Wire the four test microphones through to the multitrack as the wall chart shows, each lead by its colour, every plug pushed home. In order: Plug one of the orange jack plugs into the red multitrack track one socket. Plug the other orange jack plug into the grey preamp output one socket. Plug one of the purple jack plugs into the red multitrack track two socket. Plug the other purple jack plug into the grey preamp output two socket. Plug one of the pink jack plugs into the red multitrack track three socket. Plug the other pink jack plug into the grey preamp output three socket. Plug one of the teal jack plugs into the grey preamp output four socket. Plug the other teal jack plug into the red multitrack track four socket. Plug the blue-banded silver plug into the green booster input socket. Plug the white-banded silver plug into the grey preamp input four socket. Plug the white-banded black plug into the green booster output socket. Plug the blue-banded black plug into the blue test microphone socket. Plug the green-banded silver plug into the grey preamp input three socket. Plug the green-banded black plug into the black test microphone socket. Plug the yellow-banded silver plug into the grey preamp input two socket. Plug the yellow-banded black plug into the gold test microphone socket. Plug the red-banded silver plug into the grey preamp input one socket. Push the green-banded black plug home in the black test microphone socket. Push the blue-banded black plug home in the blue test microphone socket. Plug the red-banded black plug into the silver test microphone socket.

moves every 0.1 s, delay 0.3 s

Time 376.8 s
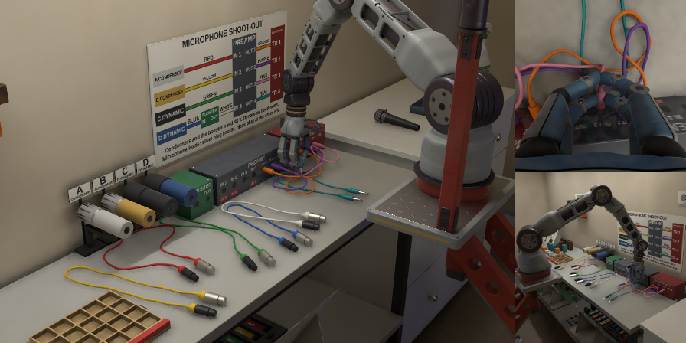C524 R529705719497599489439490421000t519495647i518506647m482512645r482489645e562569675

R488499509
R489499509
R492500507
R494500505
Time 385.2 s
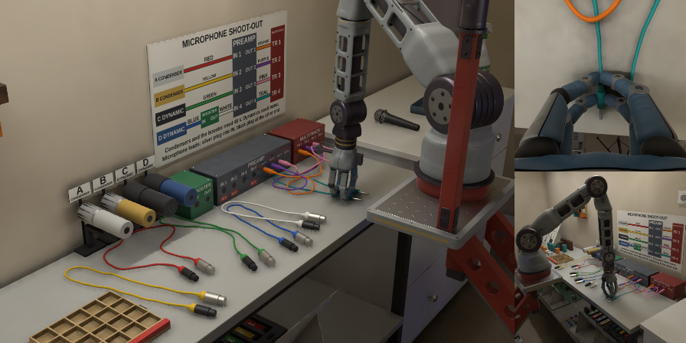C524 R562714685498600504548498588000t519494647i518506647m482512645r482489645e569558672

R500492501
R500481500i500472483
R500471500500499500500t500517491i500476487m500481491r500518491
R499466502500494500500t500513494i500483491m500487495r500512495
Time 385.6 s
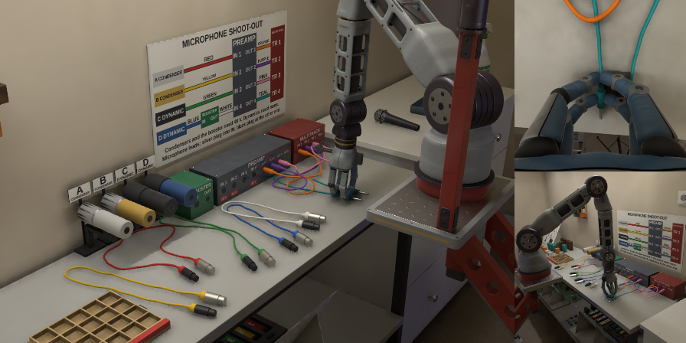C524 R562713685498600503548498588000t519494647i518506647m482512645r482489645e569557672

R497466506500487500500t500508497i500489495m500493498r500506498
R494470511500476499500
R492476515501465499500t500510496i500487494m500491497r500508497
R490485518501456499500t500511495i500485493m500490496r500509496
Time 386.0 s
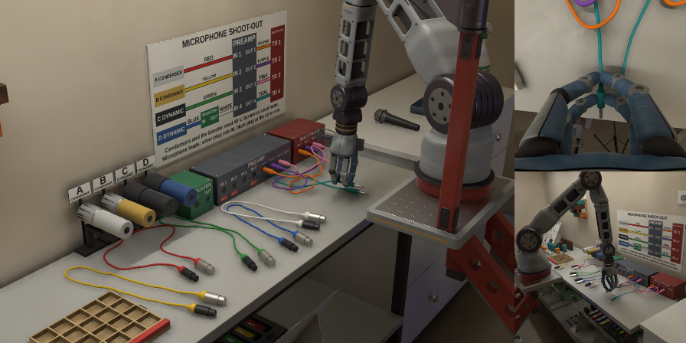C524 R562702686498600504543498590000t519494647i518506647m482513646r482489645e572549666

R489492520501451499500i500484492m500488495r500511495
R488498521501448499500t500512494i500483491m500487494r500512495
R489500521501447500500t500513494i500481491m500486494r500513495
R489501522501447501500t500514493i500480490m500485493r500514494
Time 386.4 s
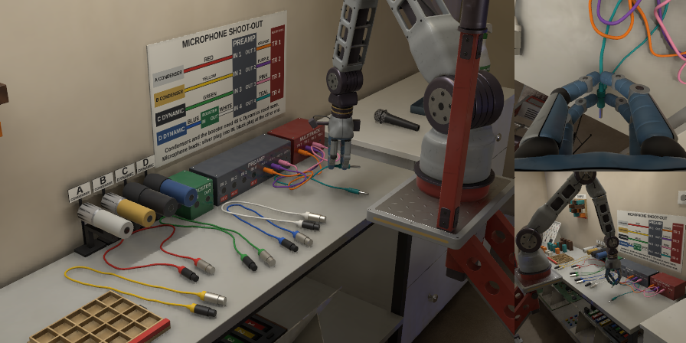C524 R558693692497600504491496600000t519494647i518507648m482513646r482489646e575542661

R489500522501447502500t500515493i500479489m500483493r500515493
R489500521501448502500t500516492i500478488m500482492r500517492
R489500522501448502500i500476487m500481491
R488500522501447502500t500517491i500475486m500480490r500519491
